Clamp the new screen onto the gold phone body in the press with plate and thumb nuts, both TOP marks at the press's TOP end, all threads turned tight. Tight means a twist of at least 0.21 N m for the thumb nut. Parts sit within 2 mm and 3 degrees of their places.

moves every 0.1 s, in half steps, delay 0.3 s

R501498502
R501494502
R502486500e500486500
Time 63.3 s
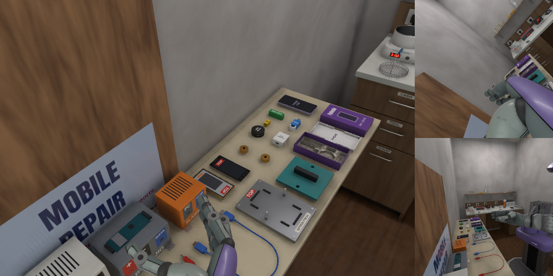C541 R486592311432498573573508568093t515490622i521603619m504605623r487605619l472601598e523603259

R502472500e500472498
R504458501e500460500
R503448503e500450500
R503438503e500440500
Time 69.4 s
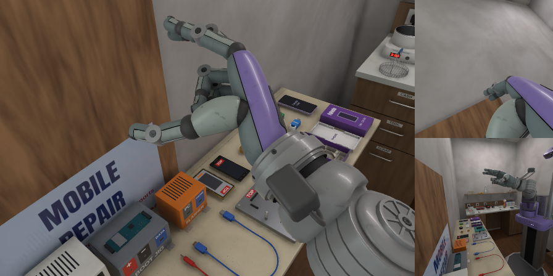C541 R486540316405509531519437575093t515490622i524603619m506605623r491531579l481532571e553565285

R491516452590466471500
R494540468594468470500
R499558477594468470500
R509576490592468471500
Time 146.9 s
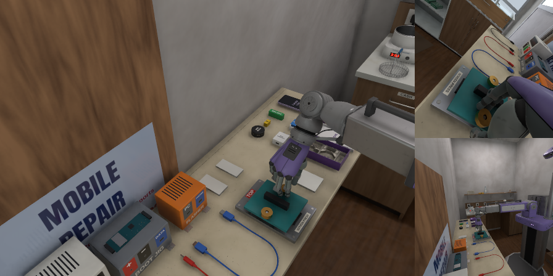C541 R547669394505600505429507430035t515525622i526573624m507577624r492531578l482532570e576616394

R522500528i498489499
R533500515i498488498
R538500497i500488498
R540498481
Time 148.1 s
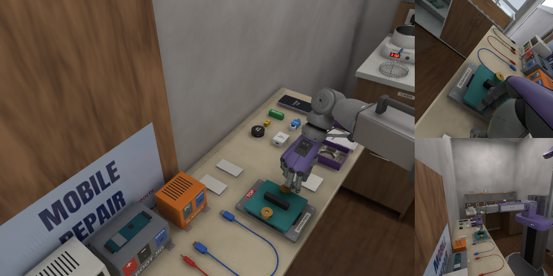C541 R556670393505600505429507430027t515525622i524569623m506565622r492531578l482532570e585616391

R461500517m499508502
R466504520m499503501
R473506508m498498500
R484504496m499496499
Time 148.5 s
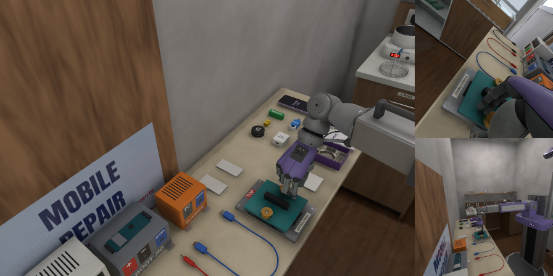C541 R551669390505600505429507430032t515525621i524570623m508575624r492531578l482532570e579616391

Rm499495499
R499500498m500496499
hold
hold
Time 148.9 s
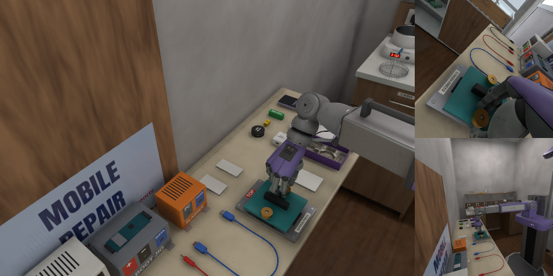C541 R547670392505600505429507430032t515525621i524570623m506574624r492531578l482532570e576617392

R502498500494502507500m500499500
R503498503489504512500t500504500i500496500m500495500
R503498503489506510500i500493500
R502500500495510505500i500496500m500495500
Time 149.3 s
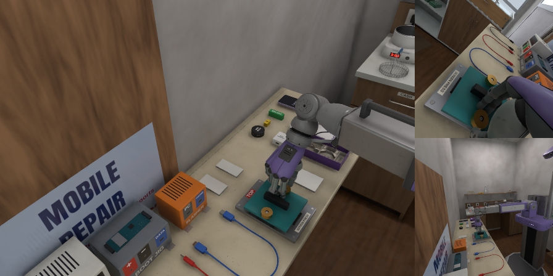C541 R546671392504600504428505430030t515525622i524570623m506570623r492531578l482532570e577617392

R500500500500530502500t500499500i500497500m500495500
R502498500500554500500t501507498i499496499m500497499r500500499
R502498499500566500500t503524491i498487497m499489495r500499497l501500498
R502498499500570500500t506539481i497480494m499481491r500499496l502499496
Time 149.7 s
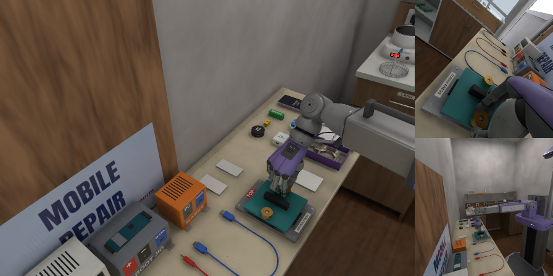C541 R546671392499600499422499438025t515527622i524566623m506566623r492531578l482532570e581619392

R502498499502570500500t507542477i496477492m499478489r500499496
R502498499502568500500i496477492m499478489r500499496l502499496
R502498500502568500500t507538480i496478493m498479490r500499496l501499496
R502498500500570500500t506531486i498483495m497483492r500499496l501499496
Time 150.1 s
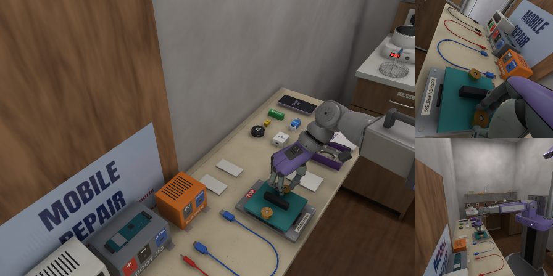C541 R546671392499600499402499481020t514529621i524564623m507565623r492530575l483531567e588618381

R502498500500570500500t504527489i498485496m499485494r500499496l501499496
R502498500500564500500t503524491i498487497m500487495r500499496l501500496
R502498500502542500500t503521492i498488497m500488495r500499496
Rt504519493i498489497m500489495r500499496
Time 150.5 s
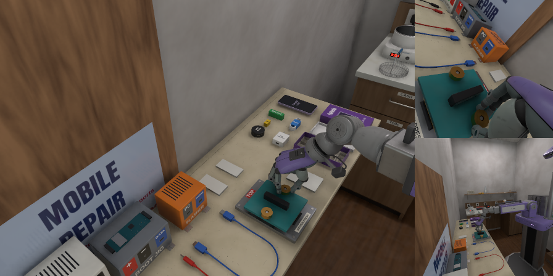C541 R546671392499600499403499523021t515529621i524565623m505565623r492529572l484530563e590618371

Rt504520493r500499496l500500498
Rt504525490i498487496m500486494r500500496
R502498500t505531486i497483495m499483493l500501499
R502498500500514500500t506535483i497480494m499480491
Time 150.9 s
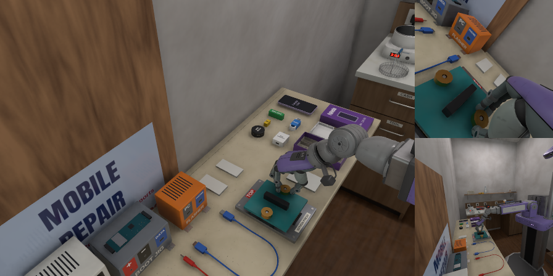C541 R546671392499600500411499546021t514529622i524565623m506565623r492528567l484530558e590618363

R502498500498542500500t506537481i496479493m499479490r500501498l500501500
R502498500498562500500t507537481
R502498499500568500500t507534484i496482495m499481492r499501498
R504498499500570500500r499500498
R504498501500572500500t508533484
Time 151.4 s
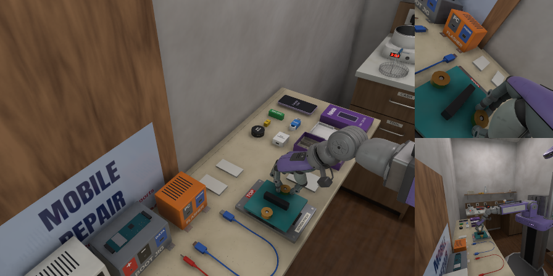C541 R546671392499600500421499561020t514529621i524564623m507565623r492528565l483531557e588618358

R504498501500574500500t507529487i497483495m499483492
R504498501500572498500t507525490i498485496m500485494
R504498501500572498500t508523491i498487496m500486494
R504498499499572498500t509521492i497489497
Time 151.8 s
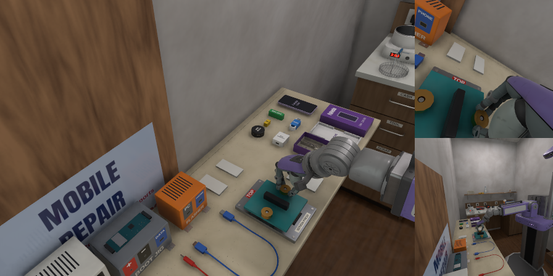C541 R546671392499600500458499591020t513530621i524564623m506566623r492529564l483531556e580618351

R504498499498572500500t511520493m499487495
R504498499498574500500
R504498499500558498500t512524490i496487496m499484493
R504498499500532498500t513526489i496485496m500483493
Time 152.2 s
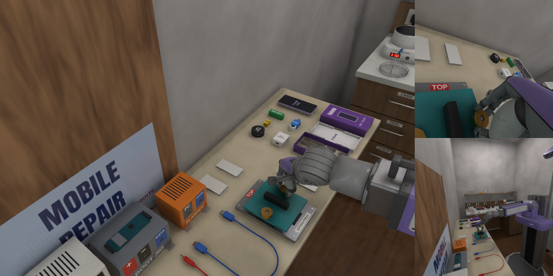C541 R546671392499600500506500600019t510530621i526563623m506566623r492529564l483531556e568618349

Rt513527489
Rt514528488i495485496m500482492
Rm499482492
R506498500498504500500t515526489i495486496
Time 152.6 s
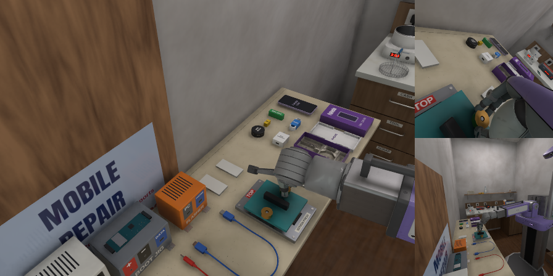C541 R546671392500600502537499593019t510530621i526563623m506566623r492529564l483531556e560618350

R504498499498518501500t515525489m498484493
R500500498498532501500t513524490i497485496m499488495
R499500498498542500500t512523491m499490496
R498500500498542500500t513522491
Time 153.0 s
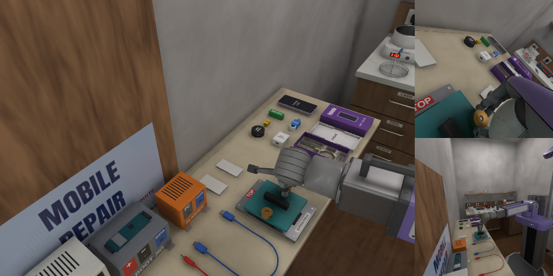C541 R547670392500600501539499592019t513530622i524565623m507563622r492529564l483531556e560618350

R498500500500528500500t514522491i498486496
Rt515521492i498487497
Rt515520493
R500498500498502500500
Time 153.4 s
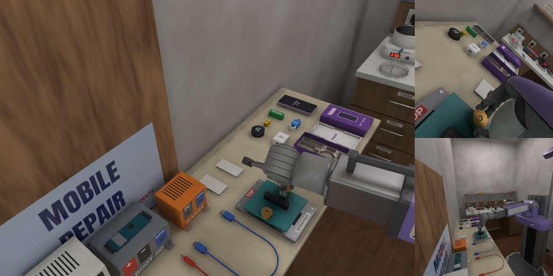C541 R547671392500600501559500581019t510530621i524564623m506564623r492529564l483531556e554618353

Rt515519493m500490496
Rt514518494i497488497
Rt508509498i498494499m500495499r500500499
Rt500501500i501500500m499500500r500500499l499500500
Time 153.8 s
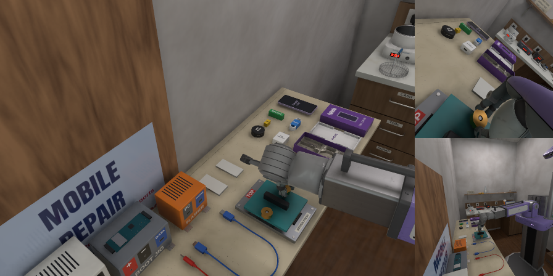C541 R547670392500600501563499578019t510530621i525564623m506564623r492529564l483531556e553618354

Rt500499500i500501500r500500499l500500499
R500498498m500501500r499500500l501500500
R500492498t502499500i499501500r500500501l501500500
R500484498t501499500i499501500m500501499r500500501
R495476495500488500500t501495500i500505500m500504499l500500501
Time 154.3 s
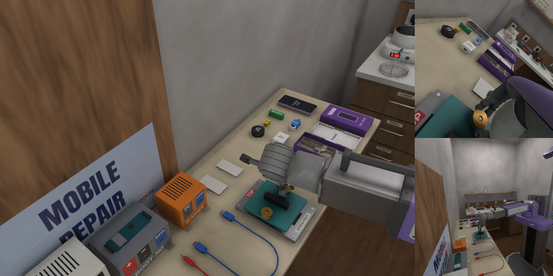C541 R546670392500600501563499578022t508529621i525565623m505566623r492529564l482531556e553618354

R489468487500468502500t503493500i499509499m500509499r500500504l500500506
R483472479500442502500t504494500i499508499m501507500r500502509l500500510
R478484472498416501500t504497500i499503499m501503500l500499508
R476492471498400500500r500501505l500501506
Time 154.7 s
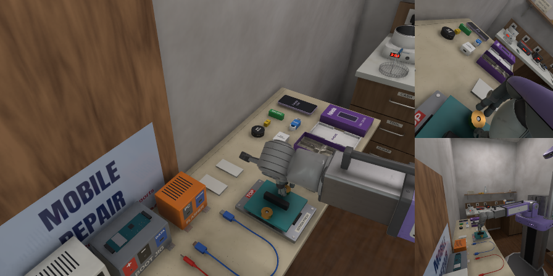C541 R545667391500600500558500581028t510526622i525569624m505569623r492528565l483531556e554615352

R479496476498390501500t502500500r499501503l500502504
R486498482500388502500i500499500r499501503l500502505
R489500487500388502500r500501503l500501504
R489498487500388502500l500500503
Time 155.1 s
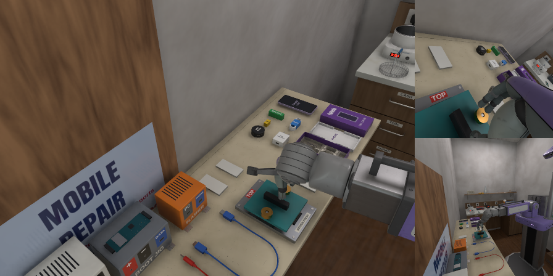C541 R541664385501600499503501600037t514522622i524574623m506574623r492530574l482531566e567612345

R489498487498388501500r500500501
R489498487498388501500
R489498487498388501500
R489498485500386502500
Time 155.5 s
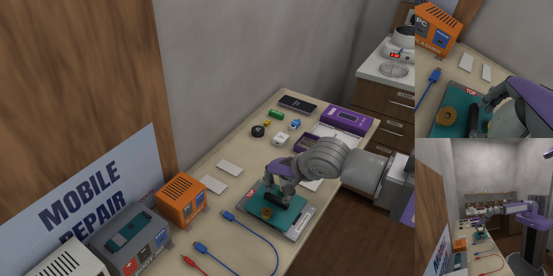C541 R538664383502600498440503580037t515522622i524573623m506573623r492531578l482532569e577612348

R490498483500388500500
R490498483500386500500
R489498485498388500500
R489500485498388500500
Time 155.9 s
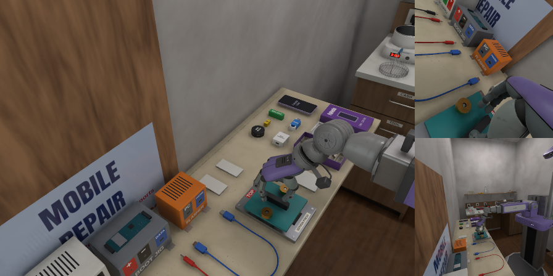C541 R536664379504600501400504504037t515522622i524573623m506573623r491531578l482532570e579612365

R489500485498388500500
R489500485499388498500
R489502485499394498500
R491510487499410498500
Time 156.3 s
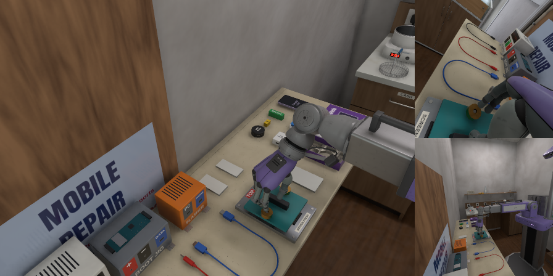C541 R534664376503600504420505441037t515522622i524573623m506573623r491531578l482532570e570612376

R494522490499438498500
R497528495499464498500
R500526498499484498500
R502516500
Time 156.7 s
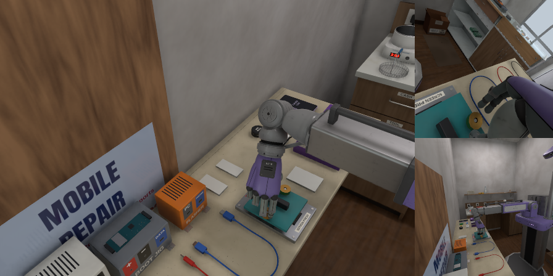C541 R531666373499600506484505401037t515522622i524573623m506573623r491531578l482532570e550614382

hold
hold
hold
R502500500502502500500t500503500i500498500m500497500
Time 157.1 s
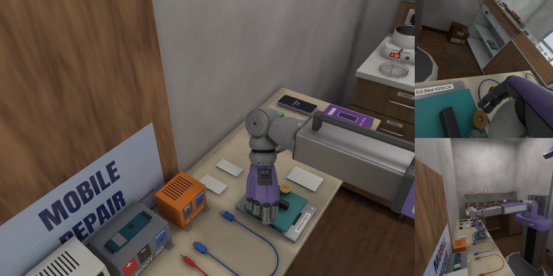C541 R531670373500600505495505400037t515522622i524573623m506573623r491531578l482532570e548617382

R500502500502504500500t500506500i500495500m500494500
R500502500500506500500t500509500i500492500m500491500
R500500500498512501500i500492500
R502498500493540502500t501509498i499497500m500497499r500500498l501500499
R504498501491572504500t503524490i498491497m499491495r500499496l501500497
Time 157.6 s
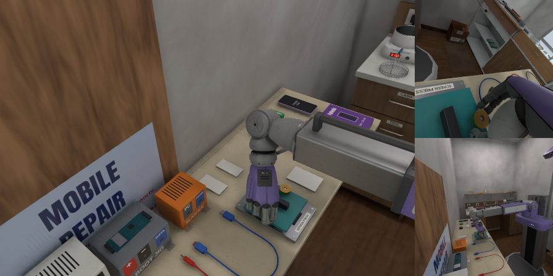C541 R531671373500600506493506400028t515526622i524569623m506568623r491531578l482532570e548617382

R504498501491590504500t506538480i497483494m499483491l502499496
R502498500495594503500t508539478i498481493m499480490r500499496l502499496
R502498499498596501500t508539479i497478493m499477490r500499496l502500496
R502496499500594502500r500499496l501499496
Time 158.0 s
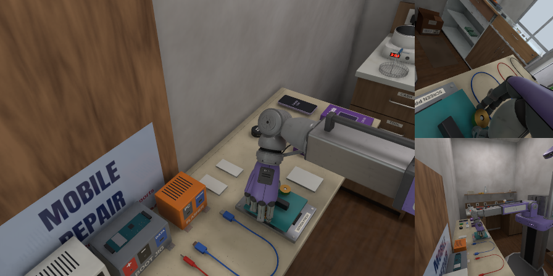C541 R531671373500600500453500412021t513530621i523566622m506567622r491531576l482532567e559619382

R500496498501584502500t509538478m498477489r500499496l501499496
R500498500501574502500t510536481i497481494m498478490r500499496l501499496
R502498500502568500500t509529486i498486496m499482492r500499496l501500496
R502498500500566500500t509527488m500484493r500499496
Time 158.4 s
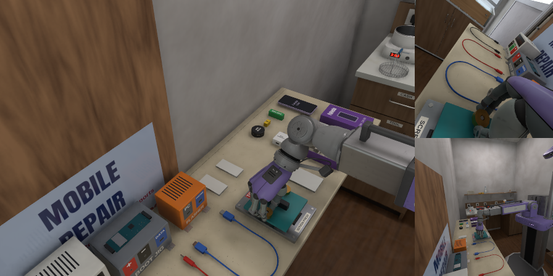C541 R531671373500600499410499457020t512530621i523565622m507566622r492529572l484530562e573619371

R502498500500566500500t509529487i498485496m499483493r500499496
R502498500501568502500t509531485i497484495m499482492r500500496l500501499
R502498499501568502500t508530486r500500496
R500498498500566500500t508529487m500484493l500501499
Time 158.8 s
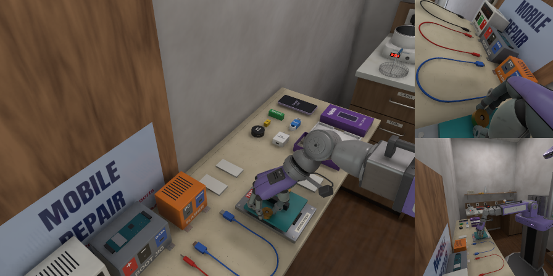C541 R531671373500600500400500502021t513530621i524565623m506566622r492528568l484530558e578618360

R500498498500566500500t509532485i496482495m499482492r500500497
R500498500500566500500t509533483i496481494m499481491
R500498500500568500500r500501498
R500498500500564500500t510533483
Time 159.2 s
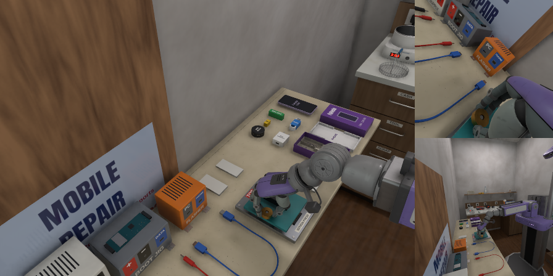C541 R532671373499600500412499547020t513531621i525566623m506565622r492528565l483531556e578618348

R502498500502542500500
hold
Rt511531485i497483495m498483492
R502496500
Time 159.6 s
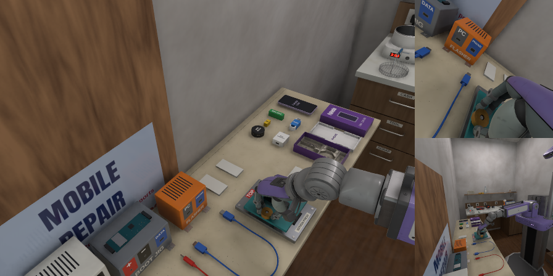C541 R531671373499600501436499577020t512531621i525565623m507565622r492529564l483531556e574618340

Rt509530486i496483495m499484493
Rt508531485i496482494
R500498500500514500500t508532484
R502498500500540500500i497481494
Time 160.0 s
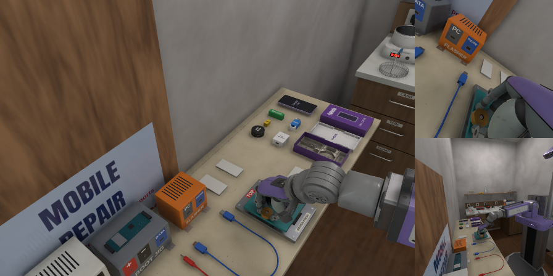C541 R532671373499600501438499578019t515530621i525566623m505564622r492529564l483531556e573618340

R500498498500560500500
R500498498500566500500m500484493
R502498500500566500500t510531485
R502498500500568500500t511530486m500484493
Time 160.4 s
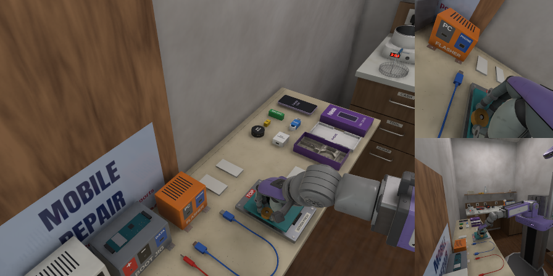C541 R532671373500600501457499590019t514531621i525566623m505564622r492529564l483531556e569618337

R502498500500570500500
R502498500500570500500t511529487i495483495m500485494
R502498500500568500500t512528487m500485493
R500496498500566500500m499487494
